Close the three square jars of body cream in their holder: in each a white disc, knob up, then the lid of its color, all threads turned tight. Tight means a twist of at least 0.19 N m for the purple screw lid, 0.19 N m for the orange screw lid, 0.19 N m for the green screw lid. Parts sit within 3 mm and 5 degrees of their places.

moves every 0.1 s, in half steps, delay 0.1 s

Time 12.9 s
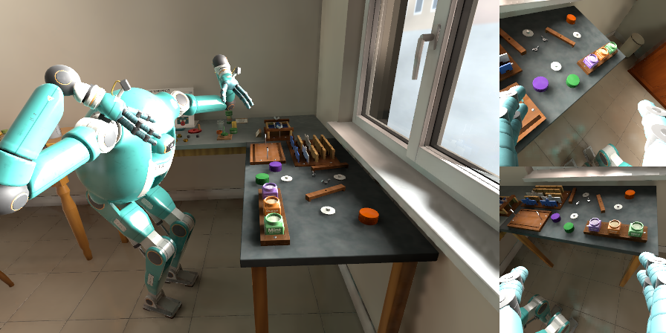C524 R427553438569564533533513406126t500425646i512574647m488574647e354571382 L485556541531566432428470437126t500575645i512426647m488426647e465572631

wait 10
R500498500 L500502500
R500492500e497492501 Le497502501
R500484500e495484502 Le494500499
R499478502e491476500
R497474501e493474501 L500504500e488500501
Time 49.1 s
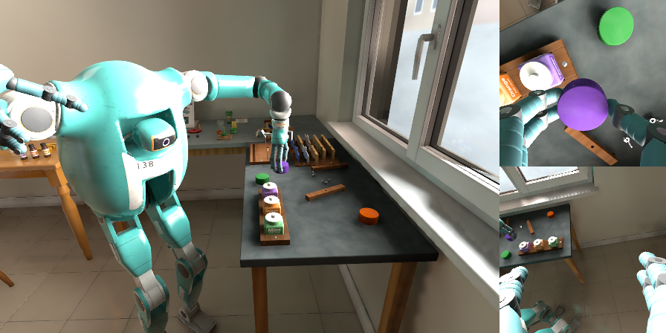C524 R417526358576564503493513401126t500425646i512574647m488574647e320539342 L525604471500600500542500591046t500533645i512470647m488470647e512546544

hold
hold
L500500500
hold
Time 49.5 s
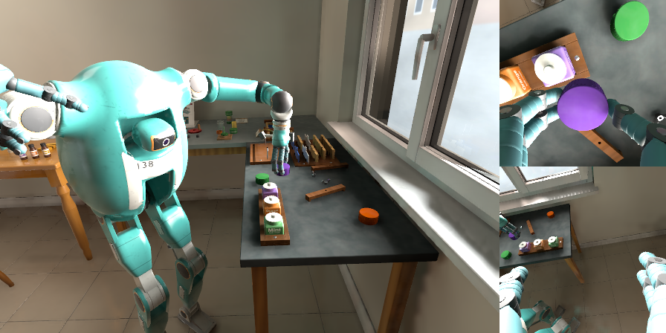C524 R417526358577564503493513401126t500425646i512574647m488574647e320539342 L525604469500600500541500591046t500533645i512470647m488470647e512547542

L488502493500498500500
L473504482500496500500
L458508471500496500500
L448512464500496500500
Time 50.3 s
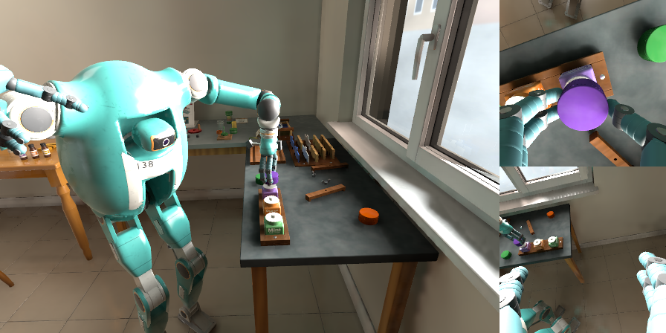C524 R417526358576564503493513401126t500425646i512574647m488574647e320539342 L513609460500600500538500593046t500533645i512470647m488470647e514558534

L500520500
L500514500
L500510500500522500500
L500504500500554500500
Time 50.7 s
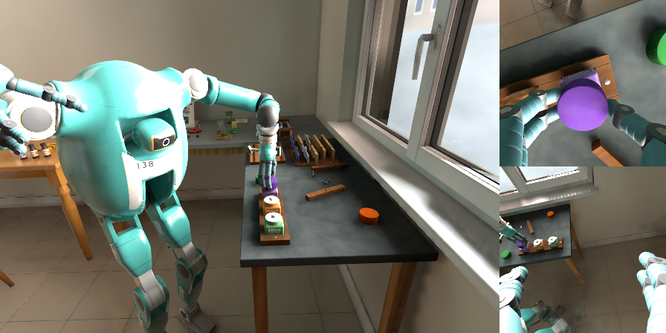C524 R417526358577564503493513401126t500425646i512574647m488574647e320539342 L512613460500600500543500590046t500534645i512470646m488470646e513559535

L500502500500580500500
L500502500500598500500
L500502500502606501500
L500502500503606499500
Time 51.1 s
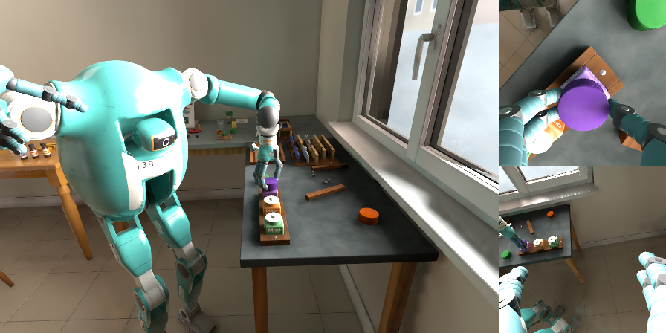C524 R417526358577564503493513401126t500425646i512574647m488574647e320539342 L512613460500600499585500552046t500534645i512470646m488470646e515555535

L501502498501606498500
L501502498500606500500
L501502498500606500500
L501502498500606500500
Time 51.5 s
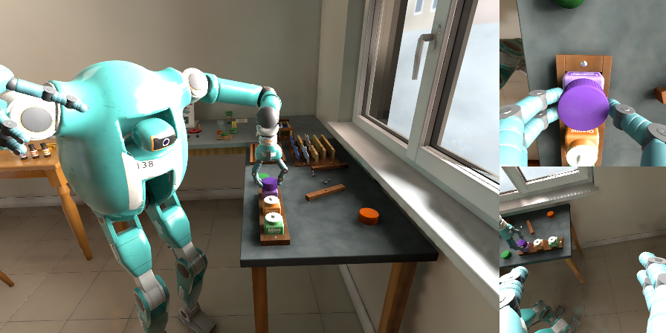C524 R417526358577564503493513401126t500425646i512574647m488574647e320539342 L512614460500600500597500476046t500534645i512470646m488470646e516551534

L499502497500606500500
L500502496498606499500
L499502497498606499500
L497502497500606500500
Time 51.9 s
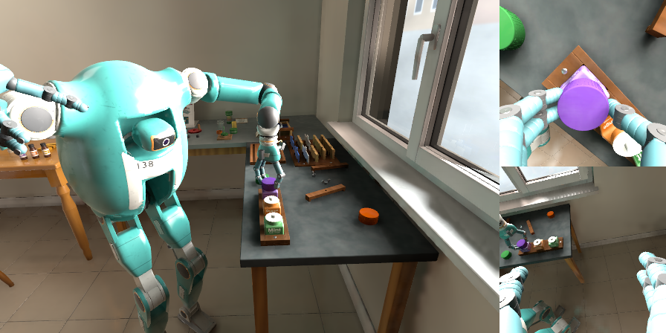C524 R417526358577564503493513401126t500425646i512574647m488574647e320539342 L513614460500600500551500414046t500534645i512470646m488470646e517548534

L498502495500606500500
L497502497498606499500
L497502497498606499500
L497502497500608500500
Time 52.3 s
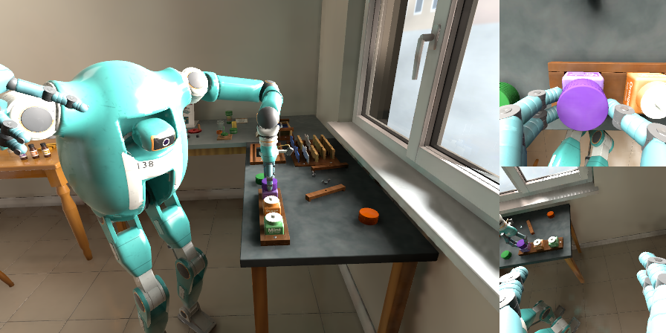C524 R417526358576564503493513401126t500425646i512574647m488574647e320539342 L513614460500600500474500403046t500533645i512470646m488469646e518545533

L495504496499606502500
L495502498499606502500
L496502498499606502500
L496504498500606500500
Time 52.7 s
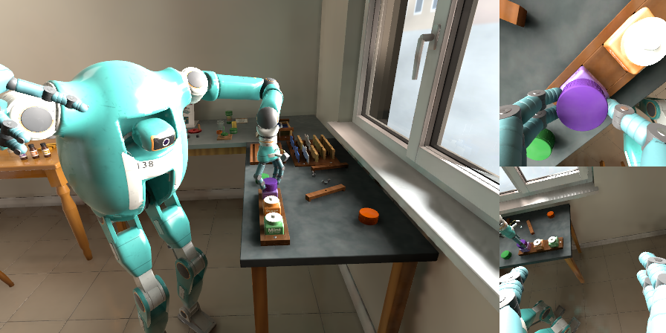C524 R417526358576564503493513401126t500425646i512574647m488574647e320539342 L513614460500600500413500451046t500533645i512469646m488469646e518543533

L496502498500606500500
L496502498499606502500e503484497
L496504498499606502500
L496504500500606500500
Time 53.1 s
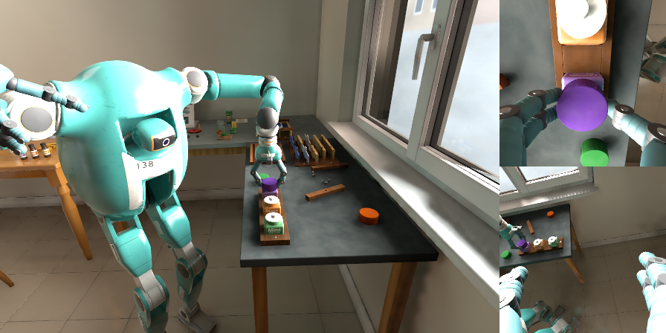C524 R417526358576564503493513401126t500425646i512574647m488574647e320539342 L513614460500600500404500527046t500533645i512469646m488469646e519540533

L496502500500606500500
L496504498502606501500
L498504499502594501500
L498502499501578503500
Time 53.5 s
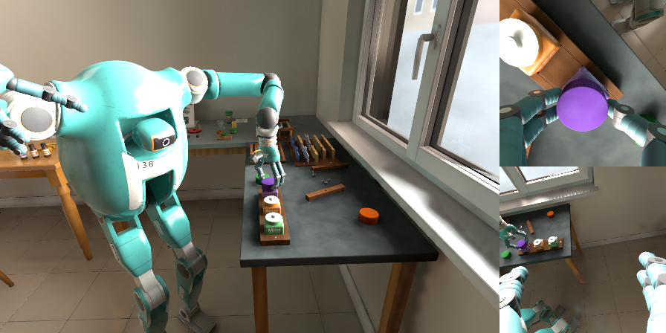C524 R417526358576564503493513401126t500425646i512574647m488574647e320539342 L513614460501600500451500587046t500533645i512469646m488469646e519538532

L498502499499550502500
L496502498500522500500
hold
hold
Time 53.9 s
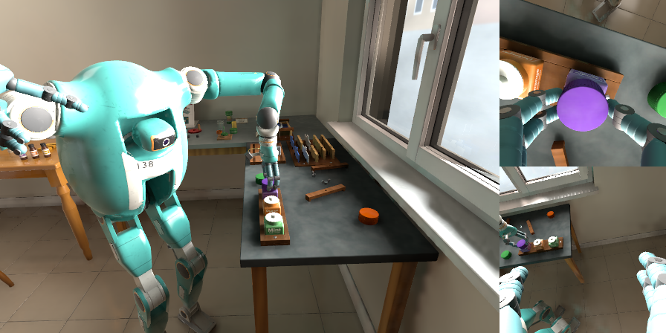C524 R417526358577564503493513401126t500425646i512574647m488574647e320539342 L513614460500600500480500598046t500533645i512470646m488469646e520538532

Lt500483496i500515497m500515497
L498504499499498502500t500496500i500504500m500504500
Lt500501500i500499500m500499500
L497502501502492501500t500502500i500497500m500497500
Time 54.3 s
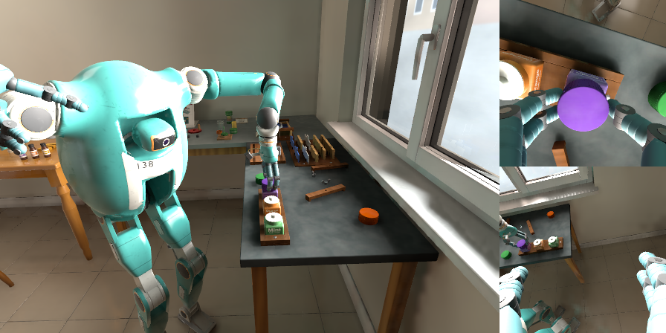C524 R417526358577564503493513401126t500425646i512574647m488574647e320539342 L513614460500600499479501598049t500535645i512469647m488469646e519538532

L496502500502466501500t500502500i500496500m500496500
L498500499500436500500t500504500i500494500m500495500
L500498500500412500500t500504500m500495500
L500498500500398500500t500502500
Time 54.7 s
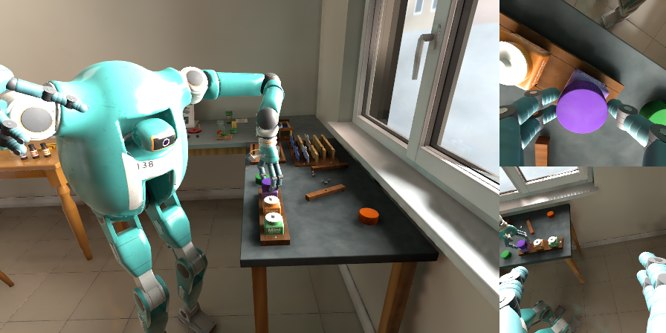C524 R417526358577564503493513401126t500425646i512574647m488574647e320539342 L512614460500600500440500580058t500539645i512463647m488463646e519539532

L500500500500392500500m500498500
L501500498498390499500e498506499
L501500498498390499500
L500500500500392500500
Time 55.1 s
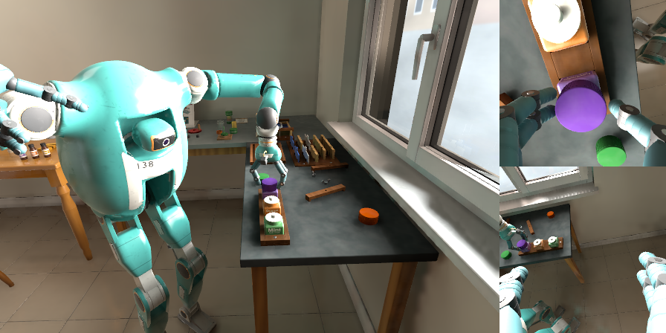C524 R417526358577564503493513401126t500425646i512574647m488574647e320539342 L512614460500600500401500512060t500539645i512462647m488461646e519541533

L498500499500392500500
L501500498500392500500
L501500498499392502500
L500500500500390500500
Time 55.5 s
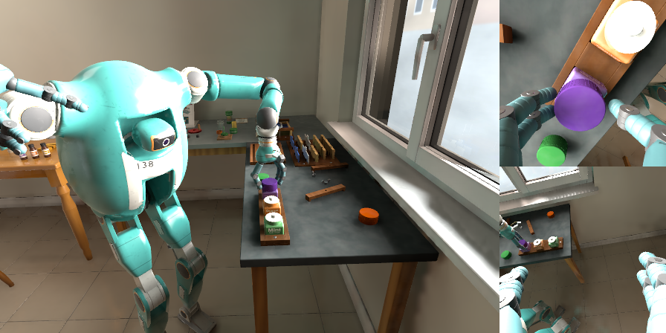C524 R417526358577564503493513401126t500425646i512574647m488574647e320539342 L512614459500600500423500436060t500539645i512462647m488461646e518544533

L502500501500390500500
L502502501500392500500e497506501
Re506506496 L502500501500392500500
L500500500500392500500
